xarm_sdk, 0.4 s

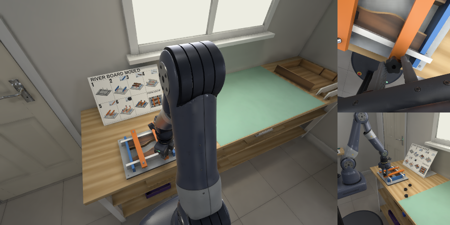R 370 -27 860, 1 0 -100, 62 -78 1, 31. Base. Camera 14 119 1524, 64 -30 -71, -42 -91 0
arm.set_servo_cartesian([370.3, -26.9, 860.0, 179.7, -0.6, 38.6])
arm.set_gripper_position(239)
base.move(0.0, 0.0, 0.0)

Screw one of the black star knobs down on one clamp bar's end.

arm.set_servo_cartesian([370.4, -27.5, 859.6, 179.8, -0.4, 11.7])
arm.set_gripper_position(0)
base.move(0.1, 0.0, 0.0)
